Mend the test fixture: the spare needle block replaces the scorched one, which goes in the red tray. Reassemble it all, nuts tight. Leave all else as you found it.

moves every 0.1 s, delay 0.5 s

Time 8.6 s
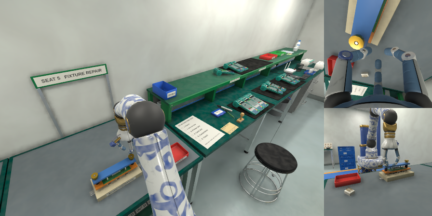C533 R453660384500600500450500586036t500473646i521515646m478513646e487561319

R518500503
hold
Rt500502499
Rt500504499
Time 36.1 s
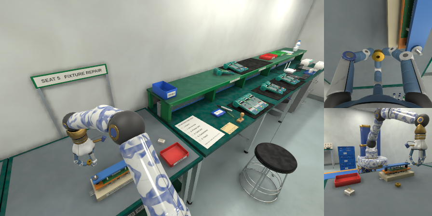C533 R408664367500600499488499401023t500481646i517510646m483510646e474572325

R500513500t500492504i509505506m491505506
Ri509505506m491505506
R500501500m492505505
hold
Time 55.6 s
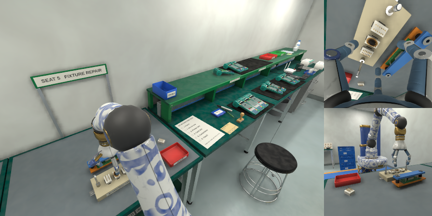C533 R438662363500600500443500582098t500442647i549529646m451529647e479557307

Ri495497501m505497501
Ri494497500m506496500
Ri494497500m506496500
Ri494496500m506496500
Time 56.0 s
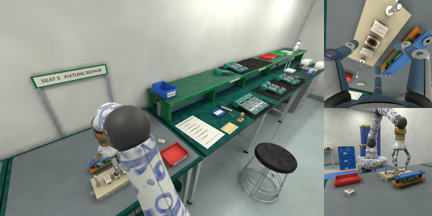C533 R438662363500600500443500582088t500443647i542525647m458524647e479557307

Ri495496500m506497500
Ri495497500m506497500
Ri494497500m506497500
Ri494497500m506497500
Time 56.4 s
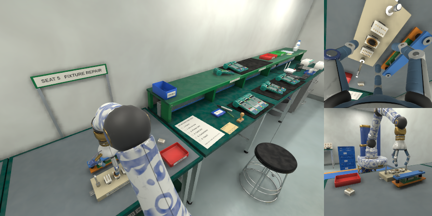C533 R438662363500600500443500582079t500443647i537522648m463521648e479557307

R500503500i494497499m506496499
R500507499i494496499m506496499
R500510499i494496499m505497499
R499512500
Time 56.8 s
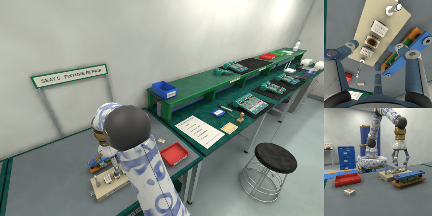C533 R438662363500600500443500582069t500443647i531518648m470517648e479557307

R500513500
R500514500
R500514500
R500514500
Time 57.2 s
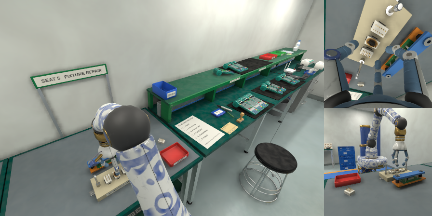C533 R438664363500600500443500582058t500443647i524514647m477513647e479557308

R500511500
R500508500
R500506500
R500505500
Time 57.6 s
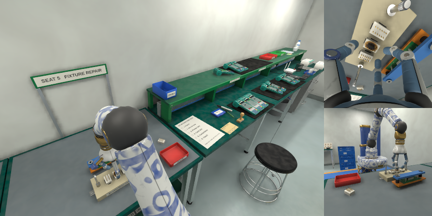C533 R438669363500600500443500582053t500443647i520511646m480511647e477559310

R500503500
hold
hold
R501500500t500504500i498499500m503499500
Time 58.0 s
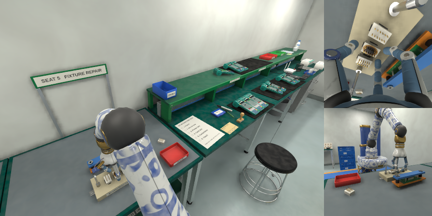C533 R438674363500600500443500582053t500443647i520511646m480511647e476561311

Rt500506500i496498500m505497500
Rt500506500i496498500
Rt500505500i496498500m505497500
Rt500505500i496498500m505497500
Rt500505500i496498500m505497500
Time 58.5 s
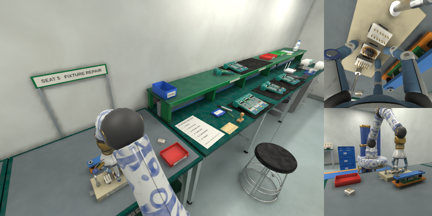C533 R438676363500600500443500582052t500443647i520511646m480511647e475561312

Rt500505500i496498500m505497500
Rt500501500i496497500m505497499
Ri495497500m506496499
Ri500500499m506496499
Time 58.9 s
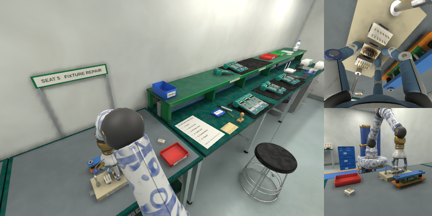C533 R438676363500600500443500582041t500450647i516509647m485508647e475561312

Ri501500499m506496499
R500499500t500502500i497497499m503497498
R500495500t500505499i492495497m506494495
R500489500500501500500t500509499i488493495m510492493
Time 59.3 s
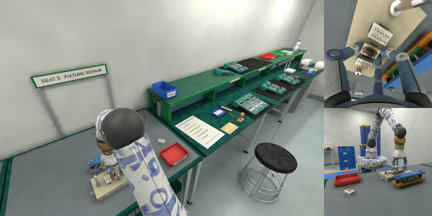C533 R438676363500600500443500582034t500452647i512507647m489507648e475561312

R502480500500505500500t500511499i489493494m510492493
R504473501500509500500i492494495
R510465504500514500500
R517460507499517500500
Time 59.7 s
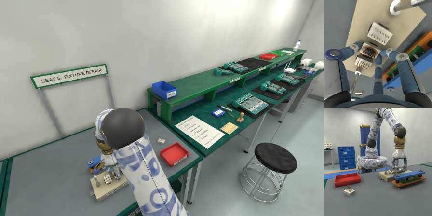C533 R438675363500600500443500582031t500451647i511507647m493506648e475561312

R529463512499519500500
R538472516500520500500
R545482519500520500500i493494496m508492495
R547490520500520499500
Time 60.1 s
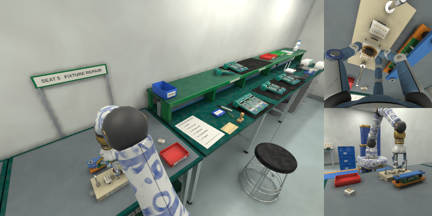C533 R439666363500600500451500587027t500452647i507505646m494505646e478558309

R548497521500521499500
R548500520500520500500
R550501520500520500500i493494495m507491494
R550501521500520499500
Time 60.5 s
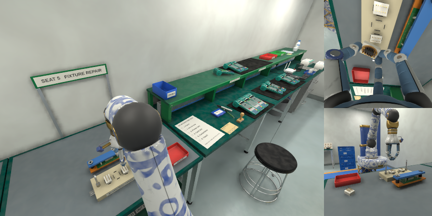C533 R453652369499600500478500597027t500452647i507505646m494505646e485553304

R549502521500520499500
R548502520500520500500
R548502520500520500500t500511498i494494496m506492495
R548505520500520499500
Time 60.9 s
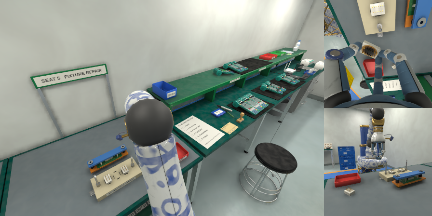C533 R474651377499600500508500600027t500451647i507505646m494505646e491552306

R546512520501520499500
R544519519501520500500
R538529516500520500500
R529538512500520500500
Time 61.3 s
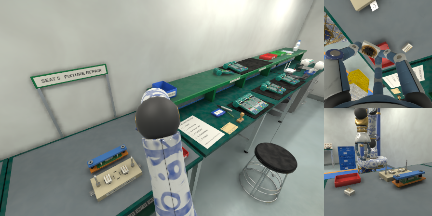C533 R495651386500600500538501592027t500451647i507504646m494504646e495554311

R518543508501518499500
R510541504501516499500
R503533501501510500500
R500524500i495494496m505491495
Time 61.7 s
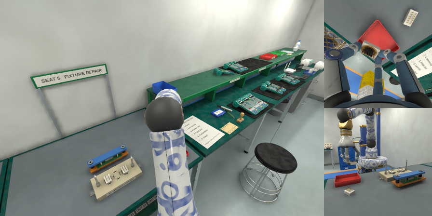C533 R515658394500600500564501577027t500451646i507504646m494504646e499559321

R499516500
R500510500
R500505500
hold
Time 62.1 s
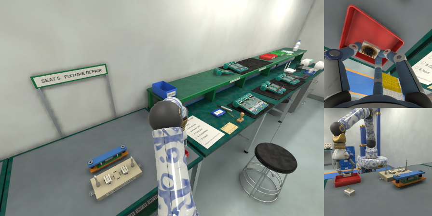C533 R522675397500600499582500558027t500451646i507504646m494504646e500568331

hold
Rt500491500i503501500m497501500
hold
Rt500491500
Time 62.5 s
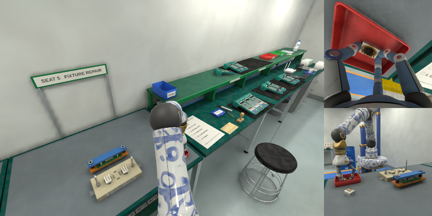C533 R522682397500600500582500557027t500451646i507504645m494504646e500571334

Rt500492499i502502500m498502500
Rt500498500i502502500m498502500
Rt500501500i502502500m498502500
Ri502502500m497501500
Ri503502500m497501500
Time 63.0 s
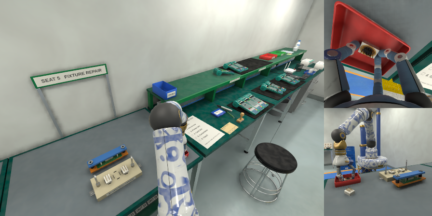C533 R522682397500600500582500557034t500443646i509504645m492504646e500571334

Ri503502500m497501500
Ri504502501m498502500
Ri504502501m498502500
Ri504502501m497502500
R500499500i504502501m497502500
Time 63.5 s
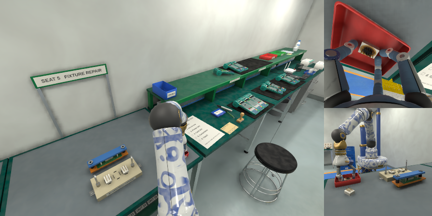C533 R522682397500600500582500557040t500441646i511507645m489506646e500571334

R500495500i504502500m496502500
R500489500i503502501m496502501
R500483499i502501500m496502501
R499479501500497500500
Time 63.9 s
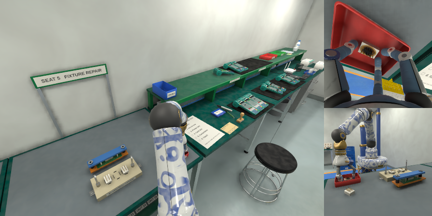C533 R522682397500600500582500557045t500441646i515509646m486508646e500571334

R494479506500480500500
R487481512500461500500
R481487517499452499500
R477494521500450499500
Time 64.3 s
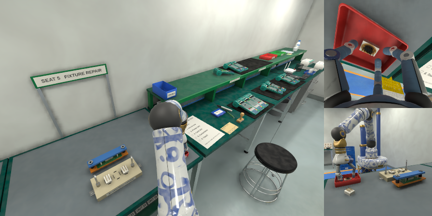C533 R522679397500600500582500557052t500441646i519511647m482510646e500570333

R475500523500450500500
R476502522500450500500
R476502522500449500500
R475503523500449500500
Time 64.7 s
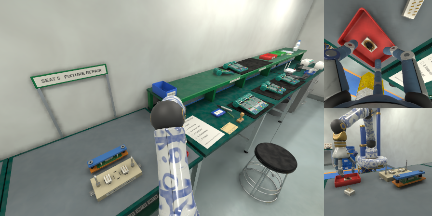C533 R518670400500600500554500584053t500441646i520511646m480511647e501568331

R475504523500449500500
R476504522501451500500
R479503519501456500500
R483502515500465500500
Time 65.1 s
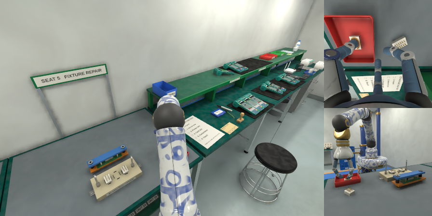C533 R508670410500600500482500598053t500441646i520511646m480511647e503572336

R490501509500480501500
hold
R500500500501499500500
hold
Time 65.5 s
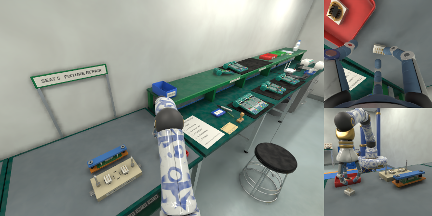C533 R497672420501600500420501560053t500441646i520511646m480511647e503582342

hold
R499508502500502500500
R497517503500503500500
R497520502500503500500
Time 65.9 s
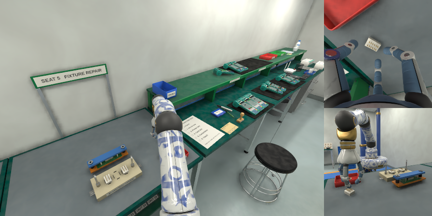C533 R494672423500600500407500537053t500441646i520511646m480511647e503587346

R499518500
R500514500
R500511500
hold
